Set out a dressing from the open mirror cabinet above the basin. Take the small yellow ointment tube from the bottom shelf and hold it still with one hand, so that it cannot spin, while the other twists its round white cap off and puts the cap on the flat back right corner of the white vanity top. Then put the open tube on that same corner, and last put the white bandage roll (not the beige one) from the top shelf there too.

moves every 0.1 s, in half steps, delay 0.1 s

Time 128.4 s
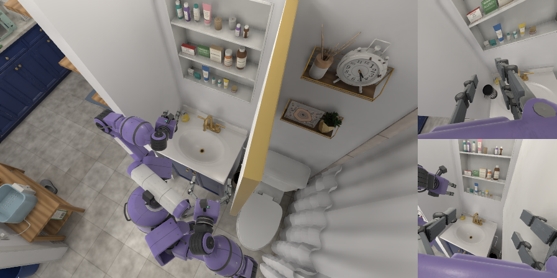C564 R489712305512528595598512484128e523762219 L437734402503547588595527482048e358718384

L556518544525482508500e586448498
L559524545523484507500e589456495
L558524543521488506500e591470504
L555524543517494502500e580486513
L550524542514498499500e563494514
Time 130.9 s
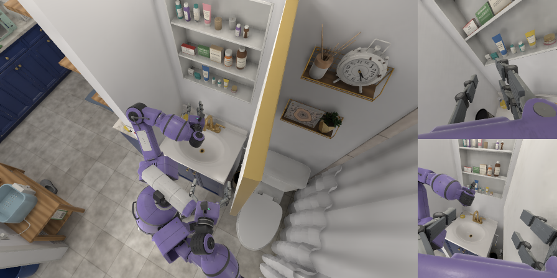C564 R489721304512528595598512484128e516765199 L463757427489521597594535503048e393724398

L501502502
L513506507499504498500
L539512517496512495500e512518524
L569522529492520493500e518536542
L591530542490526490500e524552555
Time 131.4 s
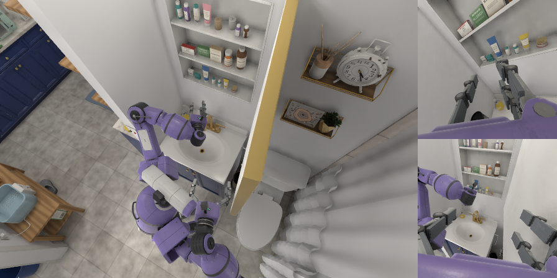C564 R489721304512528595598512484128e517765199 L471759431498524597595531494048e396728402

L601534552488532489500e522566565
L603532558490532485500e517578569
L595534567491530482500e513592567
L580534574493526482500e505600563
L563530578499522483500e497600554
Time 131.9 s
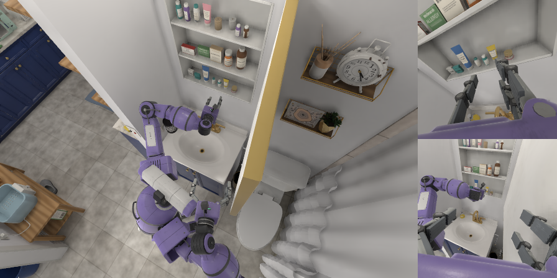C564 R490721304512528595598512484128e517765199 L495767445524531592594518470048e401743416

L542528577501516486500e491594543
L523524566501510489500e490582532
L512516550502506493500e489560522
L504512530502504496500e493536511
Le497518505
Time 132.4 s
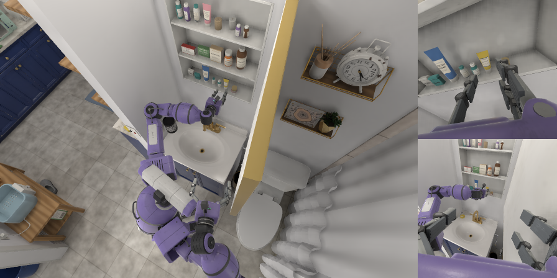C564 R489721304512528595598512484128e517765199 L503774463536528589591509460048e399764425

hold
L502498499
hold
hold
Le500508503
Le502518506
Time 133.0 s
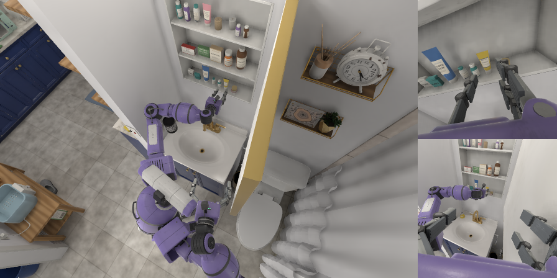C564 R490721304512528595598512484128e517765199 L503774464537528589591509460048e398766426

Le506532511
L498500501e510542512
Le513548513
Le518560513
Le523566512
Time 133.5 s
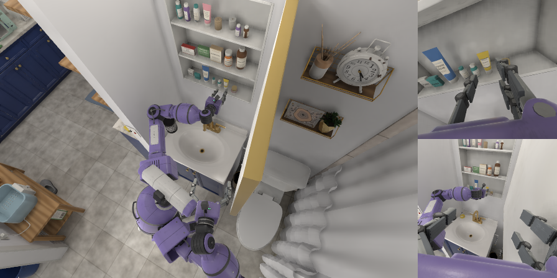C564 R490721304512528595598512484128e516765199 L503774464537528589591509460048e400775429

Le530570509
Le525554505
L502500499
hold
hold
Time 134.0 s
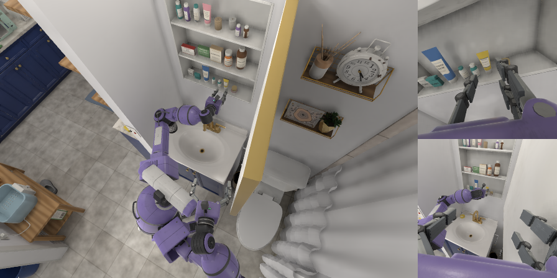C564 R490721304512528595598512484128e517765199 L503774464537528589591509460048e406790431

hold
hold
L503502510
L508502519e494486499
L512502534e490470498
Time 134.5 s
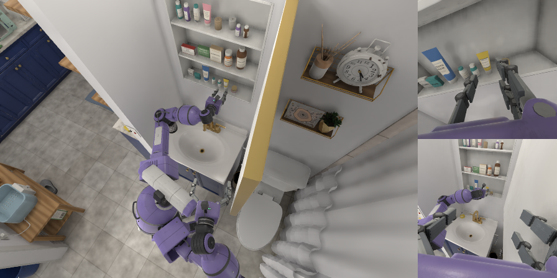C564 R490721304512528595598512484128e517765199 L503774464537528589591509460048e406790431

L515500544502498499500e500478497
L519500552e510494500
L523502554
L522500549
L517500543
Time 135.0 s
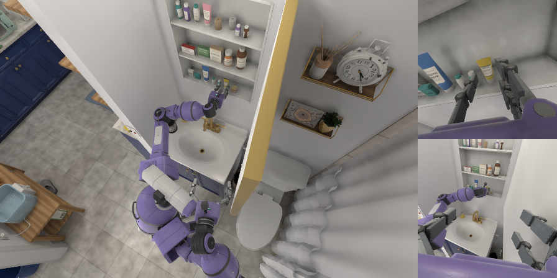C564 R490721304512528595598512484128e516765199 L508774477535527589592509461048e407786431

L513498536
L511498530
L509500521
L507500512
L502500506
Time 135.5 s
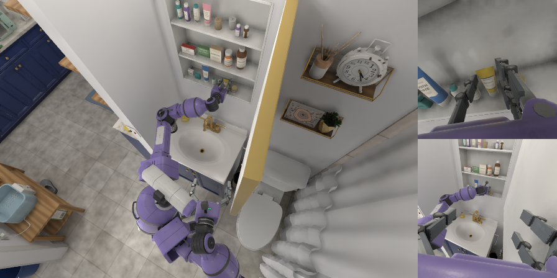C564 R490721304512528595598512484128e516765199 L511774486536527589592509461048e411788431

hold
L500500500
hold
L500500500500500500465
hold
hold
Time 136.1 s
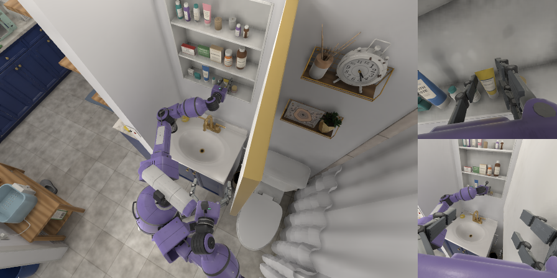C564 R490721304512528595598512484128e517765199 L512774487536527589592509461048e411788431

hold
hold
hold
hold
hold
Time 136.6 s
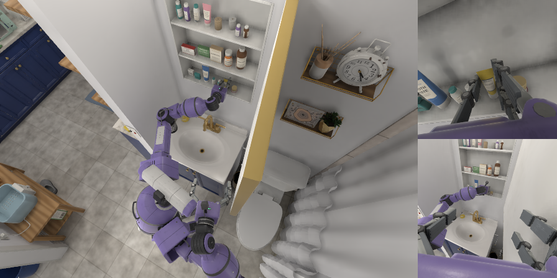C564 R490721304512528595598512484128e517765199 L512774487536527589592508461029e411788431

hold
R469506455498498517460 L499498498
R444512409496496534460 L499496496
R450524384496496539460e477554452 L495492484e500502500
R472538379496496539500e496582473 L491488473e493490501
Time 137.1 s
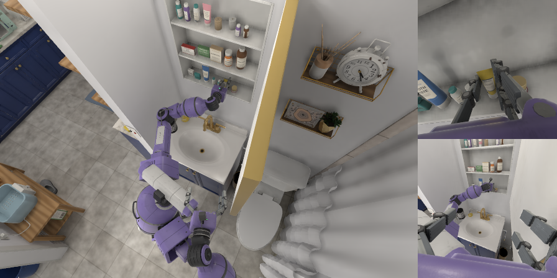C564 R482723292506531595595527485128e513768193 L511774486536527589592508461028e411788431

R505554385497496538500e512608493 L488492466e486482496
R531564392497496538460e516620507 L483490457e483482498
R553576403499496537460e512630518 L480500444498500501500
R567584418502498534460e503634526 L477502434496500501500
R579592436504498533479e491638530 L483516431488498502500
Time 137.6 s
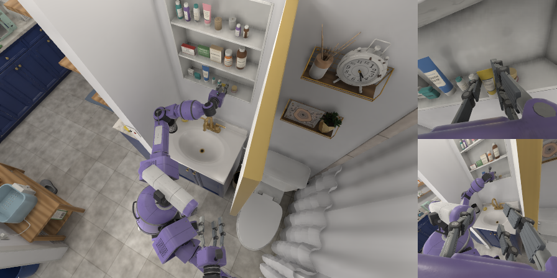C564 R488739262493529595580559488062e515798192 L507772474536527589591509460028e407784431

R586596456505498535500e467636516 L493534431480498504500e510488500
R589600477508500532500e447630504 L504550432471498505500e517482499
R588602491510502531500e428620494 L509560431465498505500e526484500
R586604505510504528500e430608505 L513568430461500506500e531494500
R583602520512508524500e443598531 L514570432459500507500e534504501
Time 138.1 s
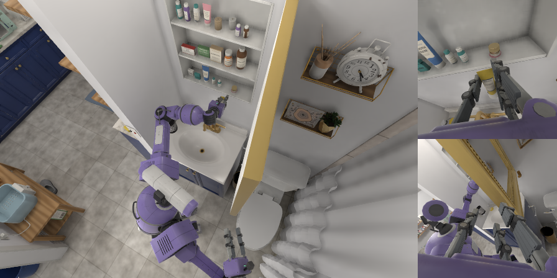C564 R511766254485517597558581495043e504835196 L507784454534549581592502460028e409781430

R581606537510514522500e451594547 L516574433458498508500e537508501
R579608550508518522500e449586551 L518574434457498507500e533504499
R569606560505520519500e447576553 L519572431458500506500e527506499
R560604567504520515500e446568554 L516570428458500506500e523504500
R548602579502520512500e444564558 L515572429458500506500e526514500
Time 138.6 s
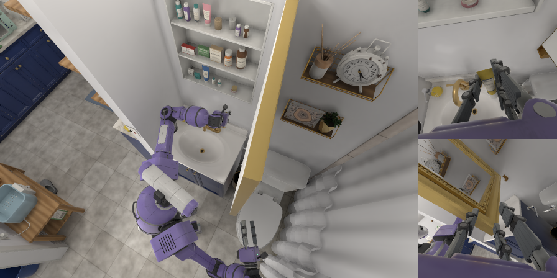C564 R532795266496505600540591497043e489860208 L511803435529577556592493462028e418782431

R539598587500520510500e444558561 L516572431458498506500e526530500
R527594594499518508500e442552565 L517574432458498506500
R516590600499518508500e437548569 L516572431459500507500
R505586604499514506500e433544572 L516568431459500507500
R494582607501512504500 L515570429458500506500
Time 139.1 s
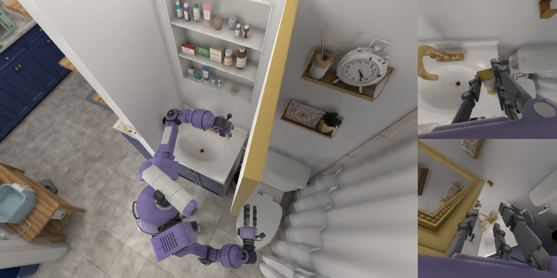C564 R540822291512505599531595492043e473876225 L515823416523595523593485467028e425790430

R484576613503510503500 L516570431460498504500
R476570617501506502500 L516568431460498504500
R467562619500504500500e434516577 L516568431459500507500
R460556620e434510577 L516566433461500506500
R455550619499500498500e440504569 L513558440467498504500
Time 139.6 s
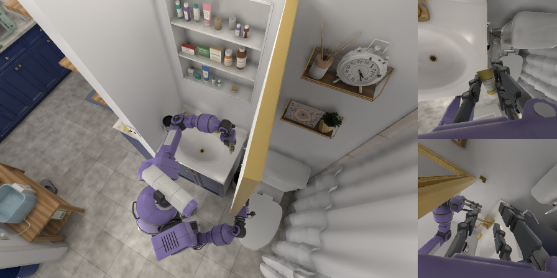C564 R534841322517503598529595492043e454883245 L520842397517597485595480475028e431805428

R451542617500498497500e448500563 L509546451473498504500
R448532611499496496500e456496556 L506532467481500502500
R451524601497494497500e467494548 L505518481487500500500
R468512562 L501506492
R489504522 L500504497
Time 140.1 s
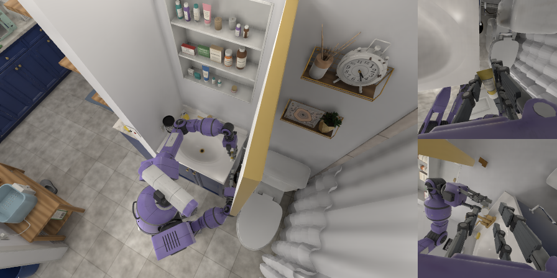C564 R521852352515503599531595492043e440883263 L522852387515593466595477481028e433816426

hold
hold
R501498507
R501498517499500498500 L498500501
R502500532e513500503
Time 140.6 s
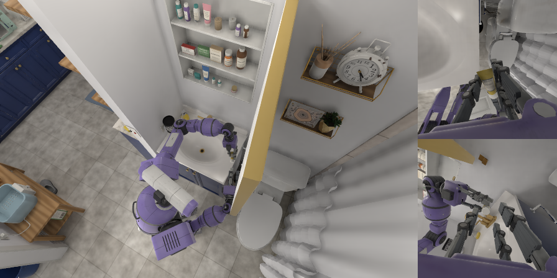C564 R521851353515504599531595492043e440883263 L522852387515593466595477481028e433816426

R504500540498502501500e520500496
R505500545498504501500e518498506
R505500545e510494522
R504502540
R504500533
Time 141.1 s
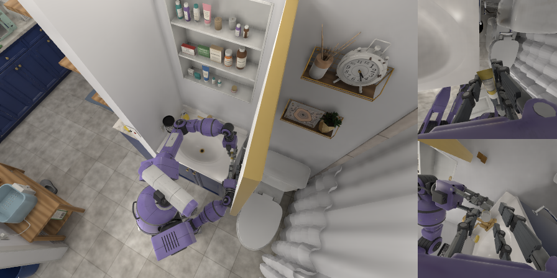C564 R522851364516505599531595491043e444882266 L522852387515593466595477481028e433816426

R503502523e511498507
R503502516497500500500e516500495
R502500509e516502487
Re511502486
hold
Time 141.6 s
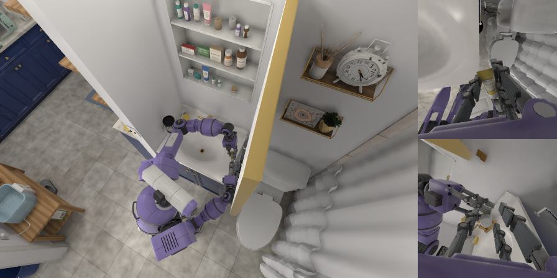C564 R523852370516506599531594489043e447881267 L522852387515593466595477481028e433816426

hold
hold
R500500500500500500469
hold
hold
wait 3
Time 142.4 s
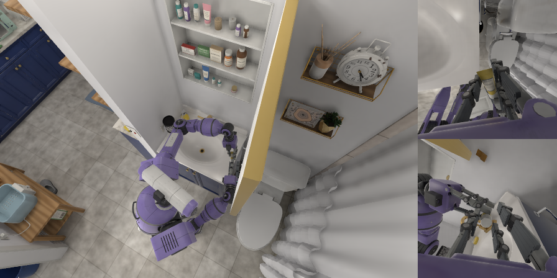C564 R523852369516506599532594489028e448882266 L522852387515593466595477481028e433816426

hold
hold
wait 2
L500500500500500500510
hold
hold
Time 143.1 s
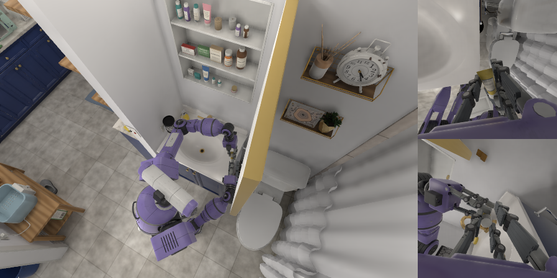C564 R523852369516506599532594489023e448882266 L522852387515593467596478480028e433816425

hold
hold
hold
R502502499504502515500
R503504500507502538500e487498516
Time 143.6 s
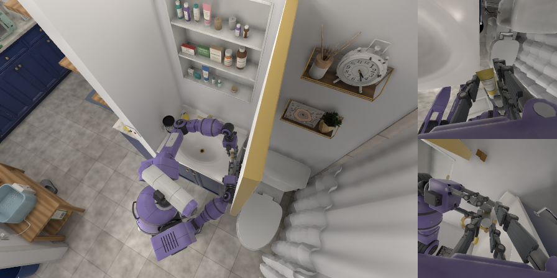C564 R523852369516506599530595490023e448882266 L522852387515593466596478481038e433816425

R500508500510504564500e492500509 L500500500500498500500
R498510501515504588500e494502499 L500500500498496501500
R497512500517506597500e497502493 L502502499498492504500
R497510500515506596500e498502491 L502502499498488504500
R496510501513504582500e496502495 L502502499498486504500
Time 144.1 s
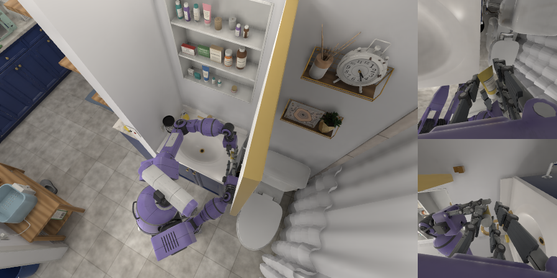C564 R523854369517505598459591502023e446882267 L522852387515593466597479485038e433816425

R496506501511502561500e491500502 L500502500498488504500
R496502501507502538500e494500499 L500502500500494503474
R497502500504502517500
R500502500501500504500
hold
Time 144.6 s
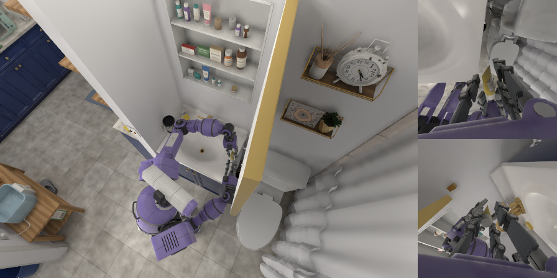C564 R522856369517505598426567509023e444882267 L522853387515593467598482492034e433816425

hold
hold
hold
hold
R500500500499500496500
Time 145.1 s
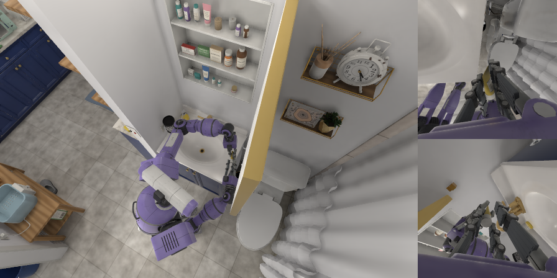C564 R522855370516505599426566509023e445882267 L522853387515593467598481492018e433816425

R500498500497500490500 L500500500498500501493
R502498499497500484500 L500498500498500501504
R500498500497500484500
R500500500497498484500
R500500500497498484500
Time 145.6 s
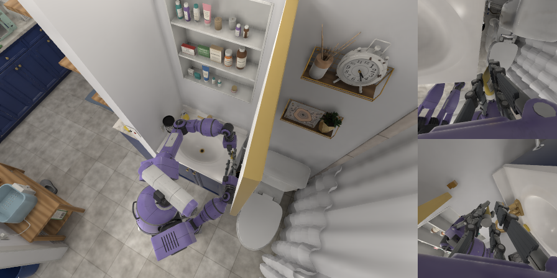C564 R522855370517505598432573508023e446882266 L522853387516593466598480492018e433816426

R500500500497500487500 L500500500
R500498500497500487500
R500498500497498487500
R500500500499498486500
R500500500499500486500
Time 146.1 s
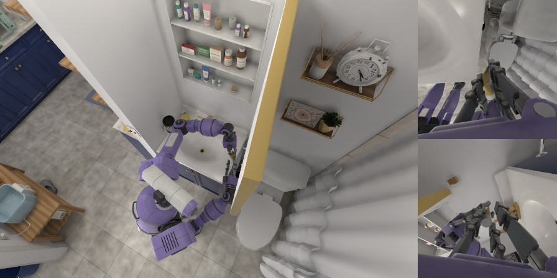C564 R522855370516505598439579506023e448882264 L522853387516593466598480492018e433816426

R500500500497500487500
R500498500498498488500
R502500499498498488500
R502500499497500487500
R500498500497500487500
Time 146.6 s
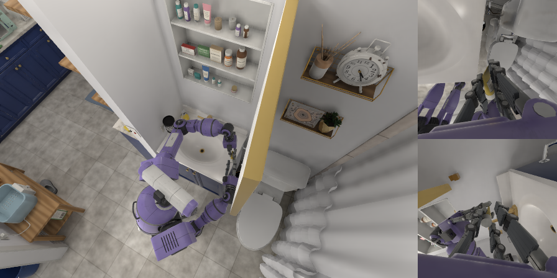C564 R523855369517505598447585504023e449882262 L522853386516593466598480492018e433816426

R500498500497498487500
R500500500497498487500
R500500500497500484500
R500498500498498481500
R500498500497498477500
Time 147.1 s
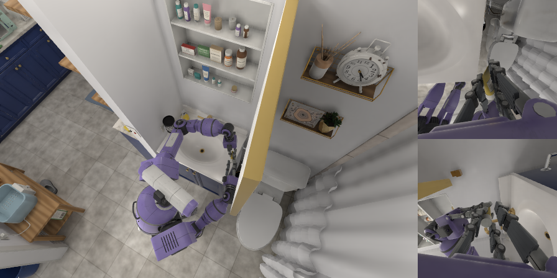C564 R523854369517505598459591502023e451883260 L522853387515593466598481492018e433816425

R502498499496498475500
R502496499494498467500
R500494500492498452500
R500492500488496435500
R500490500485494417500
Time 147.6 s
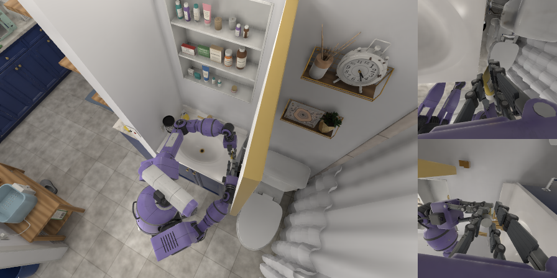C564 R523853369517505598500600495023e458882253 L522853387515593466598481492018e433816425

R497490500483494406500
R496490501485494402500
R493492501482494401500
R491492502482494401500
R491494502482492401500
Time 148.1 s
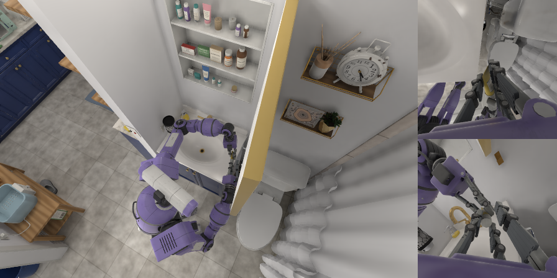C564 R522850370518505598574565483023e470879242 L522853387515593466598481492018e433816425

R490496500482492401500e572462452
R488498502482494401500e567462459
R488500502483494403500
R488502502483494403500
R488504502482494401500e530478486
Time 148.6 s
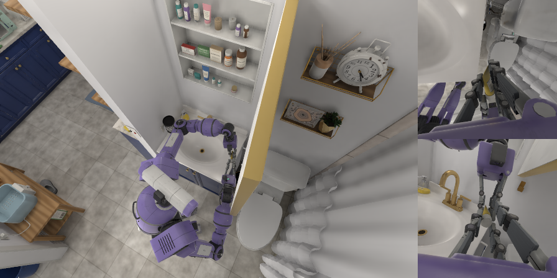C564 R519850370517505598596475484023e487871231 L522853386515593466598481492018e433816425

R488506502482494401500e506494495
R490508500480494403500e494502499
R493510501480494403500e493506501 L500500500
R496512501482494401500e499502498
R497512500482494401500e502498496
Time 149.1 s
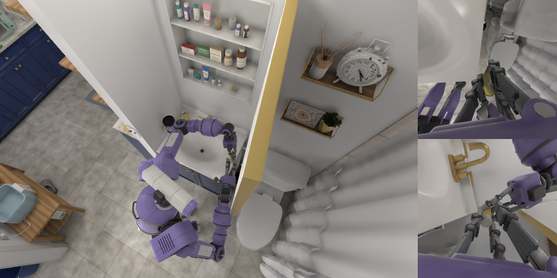C564 R517852370517505598535406499023e489869230 L522853387515593466598481492018e433816425

R499510498482494401500e502496496
R502512499482494401500e500498497
R503512500482494401500e500498497
R504510499482494401500e509494495
R506510498482494401500e527482489
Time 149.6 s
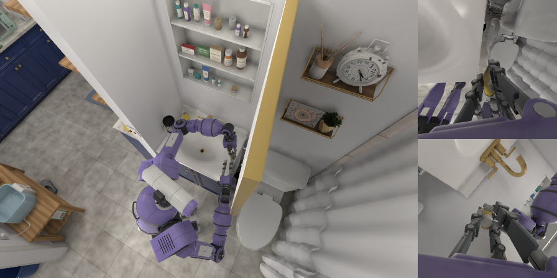C564 R517855370517505598445418513023e488869228 L522853387515593466598481492018e433816425

R507508499485494412500
R510504500487496430500 L500498500500500500504
R505502496491498454500
R501502492
R500500490
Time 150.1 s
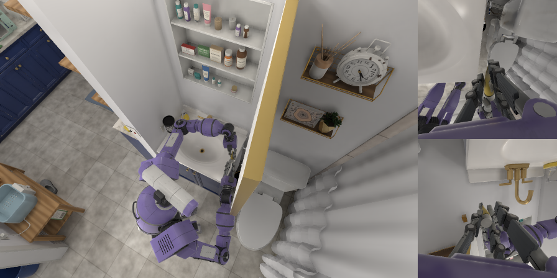C564 R518856369516505599406470517023e495863226 L522853386515593466598481492017e433816425

R498500488
R500500490500500500500
L500500500
hold
hold
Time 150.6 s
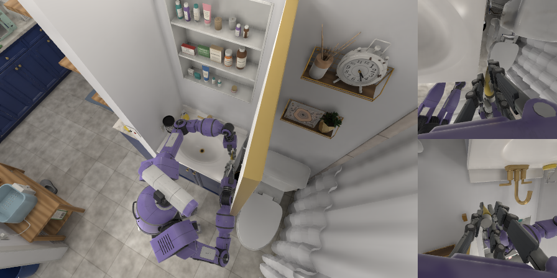C564 R518856367516505599406470517023e495863223 L522853387515593466598481492016e433816426

R499500496
R498498491
R496498485501500504500
R495498481501500514500 L498500501
R496498480503500529500 L493498508501494502500
R496498483505500545500 L487494516504488502500
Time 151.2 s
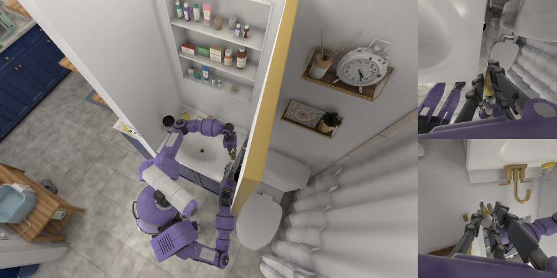C564 R517856364516506599408465517023e494862220 L522853387515593466598481492016e433816425

R496498488508500561500 L475488530505478503500
R497498493508500573500 L464484545507466505500
R497496497509500581500 L454480558511458507500
R499498496507500582500 L448478566512452508500
R501496494507500582500 L444478568512450508500
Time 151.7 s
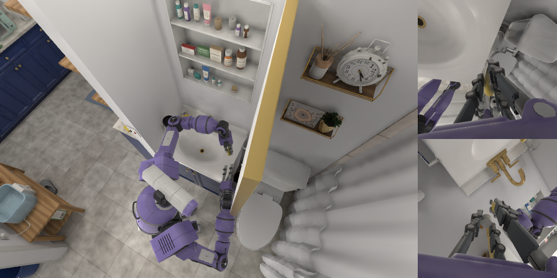C564 R516855361512508599444418513023e493863218 L514849396519595477597485516016e422809429

R501496494506500580500 L446478567512450508500e439444508
R503494495504502582500 L451478560511456507500e448448503
R504496499503504580500 L459482554511462507500
R506502511496508575500 L469488538508472507500
R510512525490512570500 L482492522505482503500
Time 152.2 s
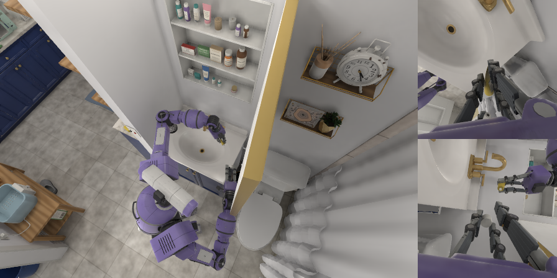C564 R517854360506510599519402509023e489866220 L501844414519598495582487555016e407794431

R515524547479518563500 L492496512
R517534566470524555500 L498500504500498500500
R520540579465530552500
R521544583462534549500
R521546586461536547500
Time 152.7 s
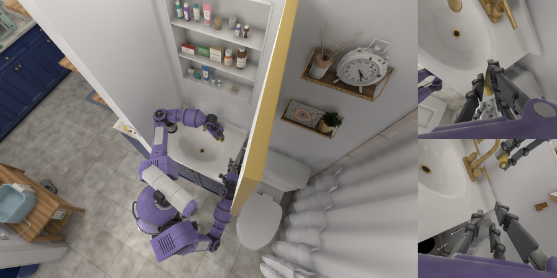C564 R521861374512536593572433517023e482875247 L498843417518598499578487562016e404790431

R521546586462538546500
R521548586463540543500e519448631
R519548585464542542500e545428613
R519546577469542538500e558416594
R518546567475540533500e553412581
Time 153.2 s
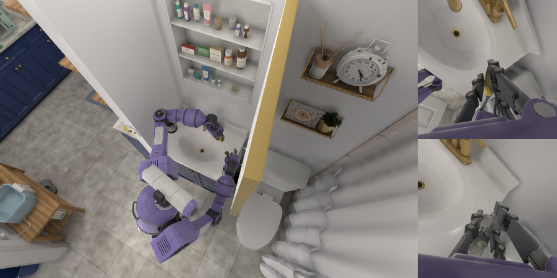C564 R526874397517571568597476501023e487863283 L498843417518598499578486562016e404790431

R518544555483536527500e540420565 L500498500
R517542543488530520500e527432553
R514538527494522515500e519452536
R510528515498514510500e515470519
R508520507e512484506
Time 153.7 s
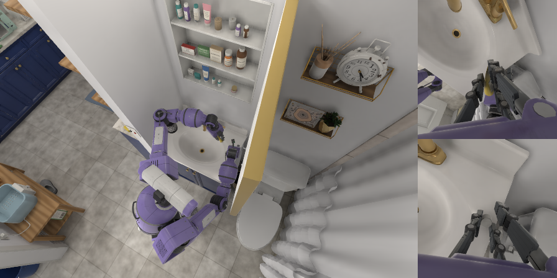C564 R530886411516585550596498473023e496844300 L498843417518598499578487562016e404790431

R504514502500502500500e510492500
R503508500e509492498
Re509494498
hold
R502502499
